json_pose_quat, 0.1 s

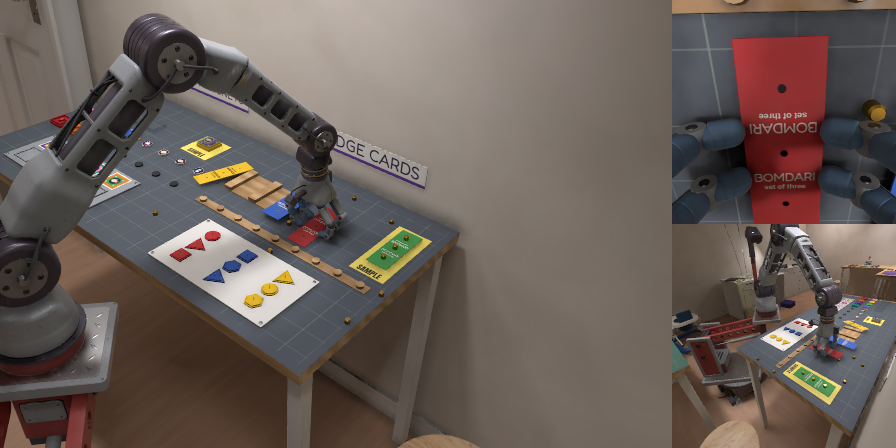R 587 -561 804, 4 -6 -100, 75 67 -1, 47, tips 19 -32 133, 18 31 131, -18 31 131, -18 -31 131. Base. Camera -576 -355 1657, 80 -17 -58, -18 -98 5
{"arm": {"position": [0.587, -0.561, 0.804], "rotation": [0.033, 0.408, 0.912, -0.018], "gripper": 0.047, "thumb": [0.019, -0.032, 0.133], "index": [0.018, 0.031, 0.131], "middle": [-0.018, 0.031, 0.131], "ring": [-0.018, -0.031, 0.131]}, "base": [0.000, 0.000, 0.000]}

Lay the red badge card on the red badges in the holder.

{"arm": {"position": [0.586, -0.559, 0.812], "gripper": 0.031, "thumb": [0.019, -0.030, 0.131], "index": [0.018, 0.028, 0.131], "middle": [-0.018, 0.027, 0.130], "ring": [-0.018, -0.027, 0.129]}}
